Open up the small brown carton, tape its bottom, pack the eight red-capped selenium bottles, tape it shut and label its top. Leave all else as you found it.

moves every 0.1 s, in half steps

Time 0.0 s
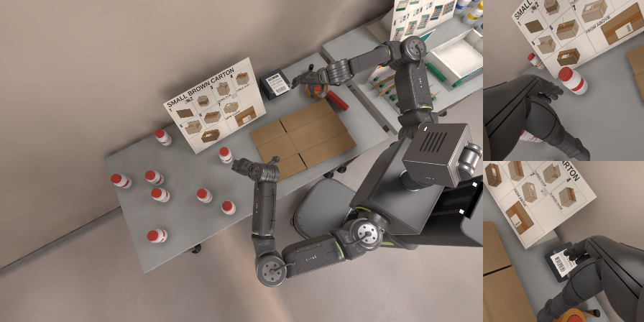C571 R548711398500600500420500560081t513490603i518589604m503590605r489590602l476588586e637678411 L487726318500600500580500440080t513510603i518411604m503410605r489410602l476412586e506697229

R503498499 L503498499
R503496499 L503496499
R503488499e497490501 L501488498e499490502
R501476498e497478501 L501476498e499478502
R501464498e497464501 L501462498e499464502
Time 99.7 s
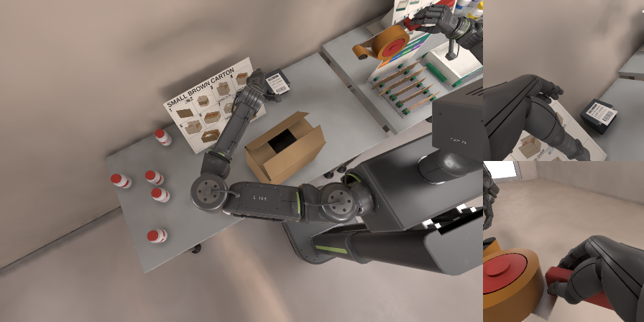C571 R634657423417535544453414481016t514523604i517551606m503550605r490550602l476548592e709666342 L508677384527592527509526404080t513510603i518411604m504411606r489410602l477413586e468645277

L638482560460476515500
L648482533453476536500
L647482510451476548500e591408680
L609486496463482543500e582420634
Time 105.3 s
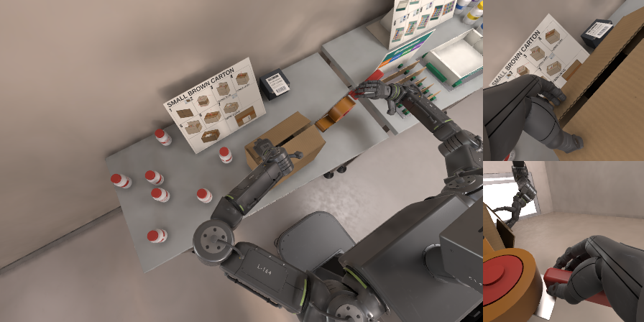C571 R600704388408532521462414465016t513521605i519549605m504549604r490550602l478550592e668690321 L507704327500600500540500408057t511495605i517425605m503425605r489427603l477426592e471640247

R495502493 L497520496t502489500i500506500m500504500r500503500l500504500
R495502493t505541479i500483492l500497499 L497522496t502487500i500507500m500505500r500504500
R495502493 L497522496t502486499i500508500m500505500l500503500
R494502494 L497522496t502485499i500509500m500506500r500503500
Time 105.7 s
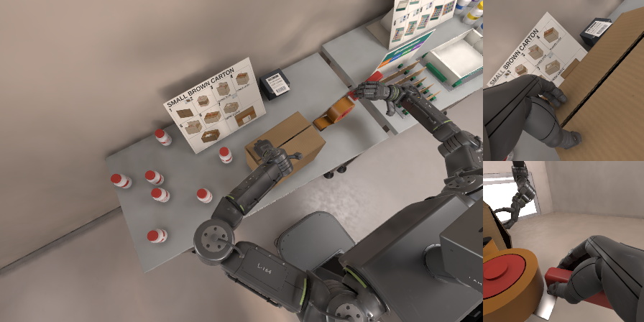C571 R599705387408532521462414465016t514522605i517550605m504550604r490550602l477549592e668690321 L507707327500600500540500408048t512489605i518428605m503428605r489431603l477430592e471642247

R494502494t504539480r500497499 L497522496t502485498i500510500m500507500l500501500
R494502494 L497522496t502484497i499512499m500508499
R494502494 L500524496t502484497i499513498m500507499
R495502493 L500524496t501487497i499512498m500505499
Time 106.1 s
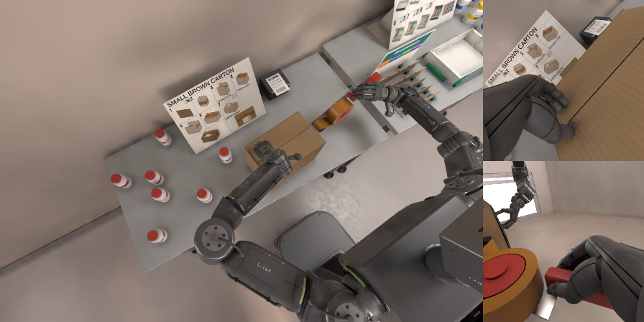C571 R598706387408532521462414465016t514522605i518550605m504550604r490550602l477549592e668691321 L507709327500600501540501408024t513474602i517437605m504437604r489433603l477431592e471643248

Lt501494499i500508499m500502500
Lt500503501i500501500m500499500
L498512495t500508502i501498501m500497501
Lt499510502i501496501m500496501
Lt499512502
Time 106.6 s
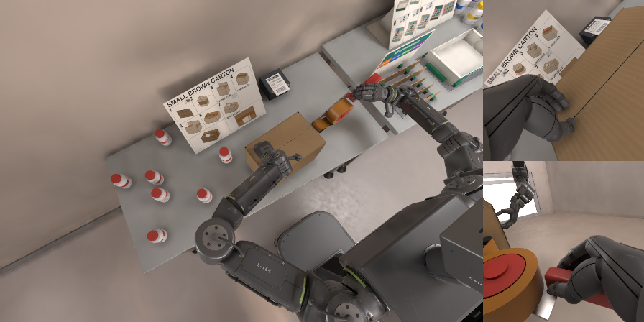C571 R598706386408532521462414465016t514522605i518550605m504550604r490550602l477549592e668691321 L507710327500600501540501408020t514472602i517441604m504438604r489433603l477431592e471644248

Lt499512502i500495501m500496501
Lt499511502i500494501
hold
R496496498 Lt499510502
R495496497 Li500494501m500496501
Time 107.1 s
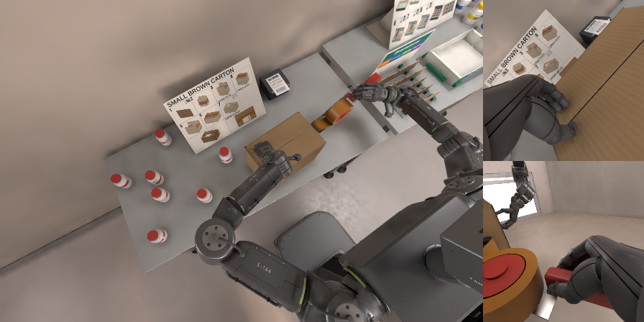C571 R598706386408532521462414465016t514522605i518550605m504550604r490550602l477549592e668691321 L507710327500600501540501409026t513477603i517440604m504437604r489433603l477431592e471644248

hold
hold
hold
hold
R488494484499502502500 Lt499510502
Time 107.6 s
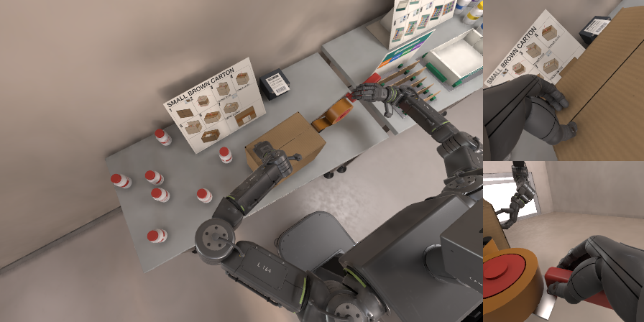C571 R598706386408532521462414465016t514522605i518550605m504550604r490550602l477549592e668691321 L507710327500600501540501408027t513477603i517440604m504436604r489433603l477431592e471644248

R479492475 Li500494501
R474494472
R478498477498502504500
R482502483
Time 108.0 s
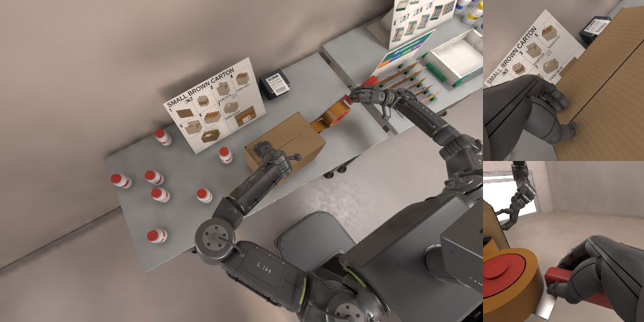C571 R594706383408532522462414466016t514522605i518550605m504550604r490550602l477549592e669691318 L507710327500600501540501408027t513477603i517439604m504436604r489433603l477431592e471644248

R484504487495500504500
R486504488497500505500
R486504488
R488502489498500504500i499483493m500490495r501495498l502497499
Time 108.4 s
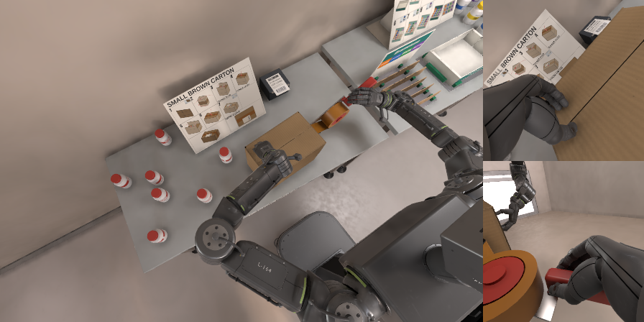C571 R593707382407530522464413467016t512521605i518549605m504550604r490550602l476551592e669693317 L507710327500600501540501408028t513478603i517439604m504435604r489433603l477431592e471644248

hold
R492498493
Ri498486493m500491495r500496498l500497499
hold
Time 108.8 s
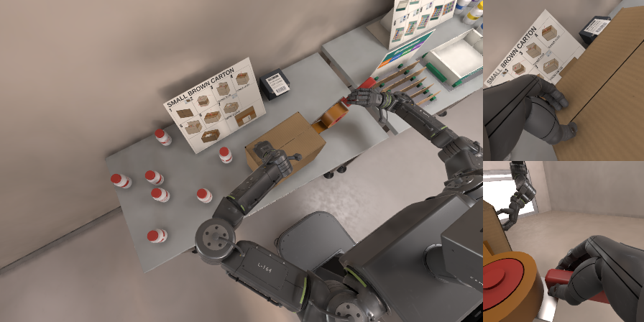C571 R592707382407531522463413467016t511520604i517548605m504550604r490551602l477552592e669693317 L507710327500600501540501408028t513478603i517439604m504435604r489433603l477431592e471644248

hold
R492496493
R489496492t508541480i501486494
R489488492
R490478492
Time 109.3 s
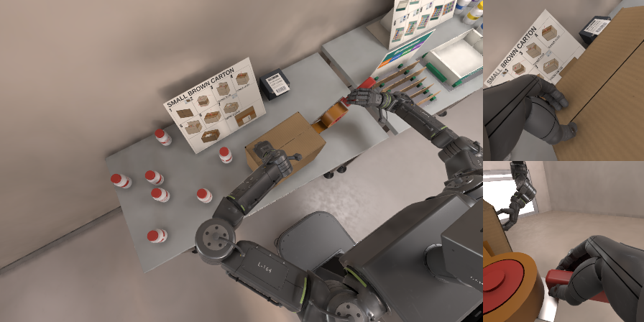C571 R592707381407531522463413467016t510520604i517548604m503550604r490551602l476552592e669693317 L507710327500600501540501408028t513478603i517439604m504435604r489433603l477431592e471644248

R493468492
R493464492t510542480i498488495m500492496l500496499
R495472493
hold
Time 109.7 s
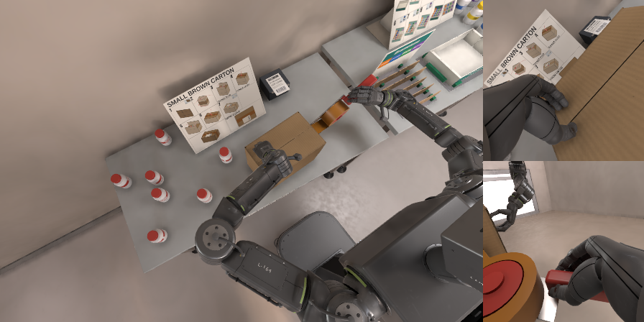C571 R591703381408531523463413467016t510519605i517547604m503549604r490551602l476553592e671691317 L507710327500600501540501408028t513478603i517438604m504435604r489433603l477431592e471644248

hold
hold
Rt511542479l500496499
hold
R496494495
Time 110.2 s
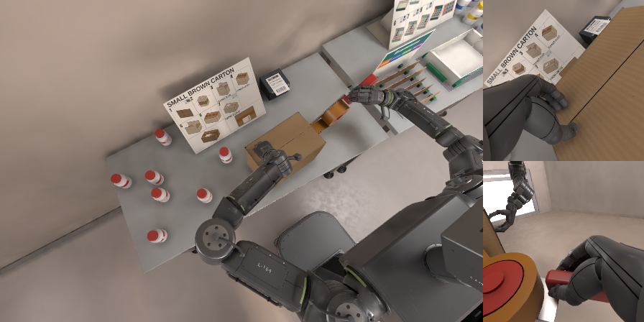C571 R591702381408531522462413467016t510520605i517548604m503549604r490551602l476552592e672691317 L507710327500600501540501408028t513478603i517439604m504435604r489433603l477431592e471644248

R496486495
R494474494
R494466494
R494462494
